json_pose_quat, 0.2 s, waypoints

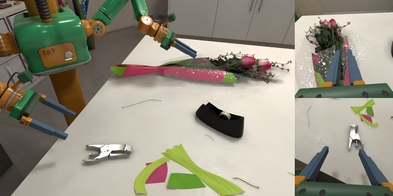R 488 -45 82, 34 68 -65, 91 -42 3, 79. L 372 491 125, 56 68 -48, 77 -63 2, 16. Camera 972 -24 505, -70 35 -62, 46 89 -2
{"right": {"position": [0.488, -0.045, 0.082], "rotation": [0.213, -0.762, -0.493, -0.362], "gripper": 0.079}, "left": {"position": [0.372, 0.491, 0.125], "rotation": [0.211, -0.774, -0.373, -0.466], "gripper": 0.016}}

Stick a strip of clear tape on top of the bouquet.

{"right": {"position": [0.489, -0.045, 0.082], "rotation": [0.212, -0.762, -0.493, -0.362]}, "left": {"position": [0.350, 0.502, 0.109], "rotation": [0.228, -0.767, -0.396, -0.449], "gripper": 0.010}}
